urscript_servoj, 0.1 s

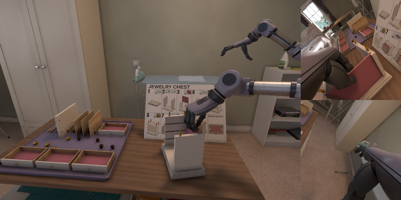R joints -3 8 129 6 -83 0, 448 -299 1189, 10 -6 -99, 99 8 10, 96, tips 15 -37 107, 29 132 104, 5 133 105, -19 133 102, -45 125 81. L joints -13 -3 96 -31 -52 49, 404 315 987, 6 1 -100, -79 -60 -5, 2, tips 15 -39 124, 21 -58 126, 5 -55 125, -11 -52 121, -29 -52 110. Torso joints 734. Base. Camera 133 887 1329, 62 -70 -35, -75 -66 -2
servoj([-0.0497, 0.1451, 2.2481, 0.0989, -1.4486, -0.0048]) # right
rq_move(0) # right
set_thumb([0.015, -0.037, 0.107]) # right
set_index([0.029, 0.132, 0.104]) # right
set_middle([0.005, 0.133, 0.105]) # right
set_ring([-0.019, 0.133, 0.102]) # right
set_little([-0.045, 0.125, 0.081]) # right
servoj([-0.2209, -0.0492, 1.6678, -0.5390, -0.9035, 0.8540]) # left
rq_move(249) # left
set_thumb([0.015, -0.039, 0.124]) # left
set_index([0.021, -0.058, 0.126]) # left
set_middle([0.005, -0.055, 0.125]) # left
set_ring([-0.011, -0.052, 0.121]) # left
set_little([-0.029, -0.052, 0.110]) # left
set_torso([0.734])
set_base([0.000, 0.000, 0.0000])

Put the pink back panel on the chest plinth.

set_thumb([0.015, -0.038, 0.106]) # right
set_little([-0.046, 0.126, 0.081]) # right
rq_move(233) # left
set_thumb([0.015, -0.034, 0.124]) # left
set_index([0.022, -0.062, 0.125]) # left
set_middle([0.005, -0.060, 0.125]) # left
set_ring([-0.012, -0.057, 0.121]) # left
set_little([-0.030, -0.056, 0.110]) # left
